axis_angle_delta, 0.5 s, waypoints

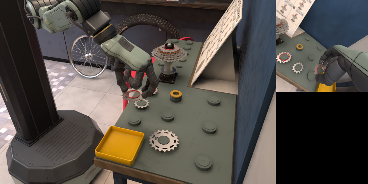R 703 -158 123, -1 -2 -100, 98 21 -1, 42, tips 19 26 148, 31 83 149, 8 90 149, -14 52 68. Camera 1033 -659 530, -44 69 -57, 85 52 -3

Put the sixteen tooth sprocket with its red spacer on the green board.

position: 0.0 0.0 -3.5; rotation: -0.52 -0.48 -0.71 0.6; gripper: 2.7; thumb: 0.1 1.1 -0.2; index: 0.0 -0.4 -0.1; middle: 0.0 -0.6 -0.2; ring: 0.0 0.0 0.1
